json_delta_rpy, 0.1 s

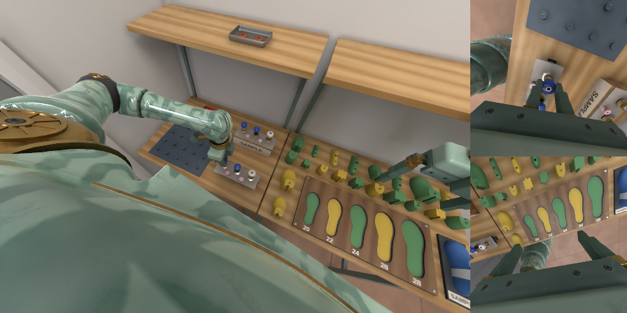R 406 -242 292, 0 0 -100, 0 -100 0, 110. L 329 241 85, 2 -2 -100, 98 21 2, 25. Base. Head 32 59. Camera 95 36 631, 43 27 -86, 54 -84 0

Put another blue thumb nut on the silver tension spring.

{"left": {"rotation": {"roll": -0.4, "pitch": 0.1, "yaw": 12.5}, "grip": 0.32}}
